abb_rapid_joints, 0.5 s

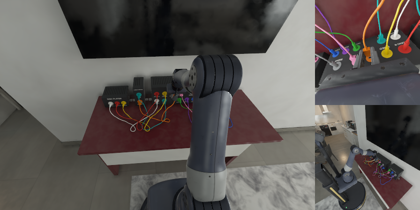R joints 3 38 79 0 40 -1, 631 -25 120, 38 -1 -92, 4 100 0, 20. Torso joints 403. Base. Head -6 46. Camera 22 145 676, 69 -7 -72, -10 -100 0
MoveAbsJ [2.6,38.2,79.3,0.5,40.0,-0.7], vmax, fine, tool0;
g_MoveTo 19.7;
Set_torso [402.7];
Set_base [0.0,0.0,0.0];
Set_head [-5.7,45.7];

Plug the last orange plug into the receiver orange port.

MoveAbsJ [2.6,38.6,78.8,0.5,40.1,-0.8], vmax, fine, tool0;
g_MoveTo 0.0;
Set_base [0.2,0.0,0.0];
